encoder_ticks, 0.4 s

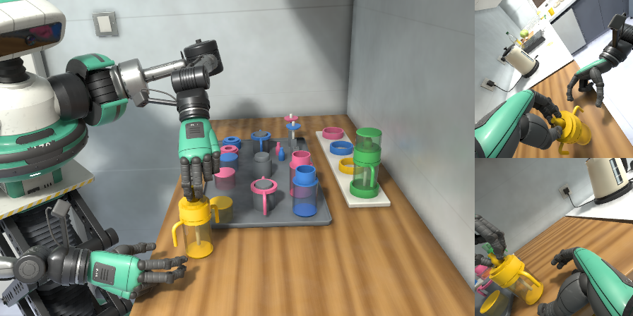R joints 68 49 -79 105 -136 9 -80, 548 23 46, -2 94 -34, 100 3 0, 74, tips 15 2 124, 24 91 125, 6 92 125, -10 40 66, -21 39 60. L joints 119 54 -99 107 93 -56 15, 543 116 145, 0 -1 -100, -76 65 -1, 9, tips 15 -35 124, 25 -61 126, 6 -58 124, -10 -43 56, -22 -42 51. Torso joints 198. Base. Camera 1083 -320 516, -63 66 -41, 74 67 -5
2821,2603,1152,3248,503,2150,1140,74,15,2,124,24,91,125,6,92,125,-10,40,66,-21,39,60,3401,2658,917,3263,3108,1416,2218,9,15,-35,124,25,-61,126,6,-58,124,-10,-43,56,-22,-42,51,198,0,0,2048

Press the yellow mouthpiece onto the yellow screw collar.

2823,2603,1151,3247,504,2149,1140,74,15,3,124,24,91,125,6,91,125,-10,40,66,-21,39,60,3400,2657,916,3263,3109,1414,2216,15,15,-32,124,25,-64,126,6,-61,124,-10,-42,56,-21,-41,51,198,0,0,2048
